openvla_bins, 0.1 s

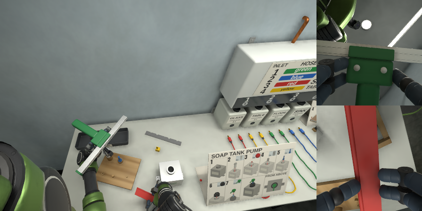R -30 418 682, -40 58 71, -27 67 -70, 20, tips 0 -19 129, 12 19 131, -12 19 131. L -227 128 586, 38 -35 -86, 50 -70 51, 53, tips 0 36 145, 12 -34 146, -12 -34 146. Base. Camera 1689, 0 -68 -73

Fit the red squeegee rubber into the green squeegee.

126 121 125 124 127 142 11 128 128 128 128 128 128 128 128 128 128 128 128 129 128 128 77 128 128 128 128 128 128 128 128 128 128 128 128
